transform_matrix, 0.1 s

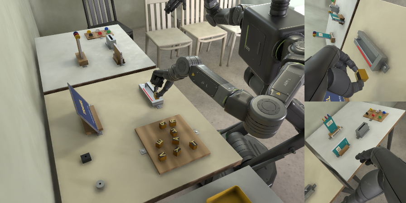R 366 -381 290, 40 64 -66, 68 -69 -25, 96, tips 15 -12 123, 21 106 124, 4 106 125, -13 107 122, -28 104 102. L 534 85 92, 48 8 -88, -16 99 0, 10, tips 15 -30 124, 15 -65 125, 7 -45 63, -10 -43 56, -22 -41 51. Base. Camera 665 871 694, -11 -77 -63, -99 14 0
right matrix: 0.613 0.678 0.404 0.366 0.345 -0.691 0.635 -0.381 0.710 -0.250 -0.658 0.290; gripper: 0.096; thumb: 0.015 -0.012 0.123; index: 0.021 0.106 0.124; middle: 0.004 0.106 0.125; ring: -0.013 0.107 0.122; little: -0.028 0.104 0.102
left matrix: -0.864 -0.165 0.476 0.534 -0.145 0.986 0.079 0.085 -0.482 -0.001 -0.876 0.092; gripper: 0.010; thumb: 0.015 -0.030 0.124; index: 0.015 -0.065 0.125; middle: 0.007 -0.045 0.063; ring: -0.010 -0.043 0.056; little: -0.022 -0.041 0.051
base: 0.000 0.000 0.000

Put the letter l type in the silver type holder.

left matrix: -0.876 0.000 0.481 0.534 0.000 1.000 0.000 0.075 -0.481 0.000 -0.876 0.092; gripper: 0.000; thumb: 0.016 -0.041 0.121; index: 0.017 -0.054 0.122; little: -0.021 -0.041 0.051
